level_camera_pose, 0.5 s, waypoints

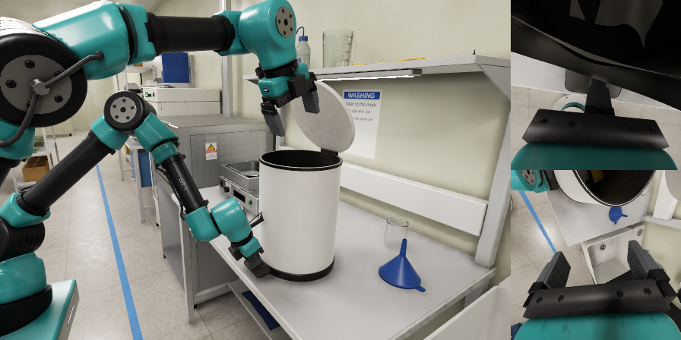R 86 56 625, 32 91 27, 77 -42 49, 94. L -1 497 755, 35 91 23, 54 0 -84, 0. Camera 539, 0 27 96, 100 0 0
R521514406532591527577458549094 L500624439535591523554500416000

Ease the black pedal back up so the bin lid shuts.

L500622439535591523554500416000
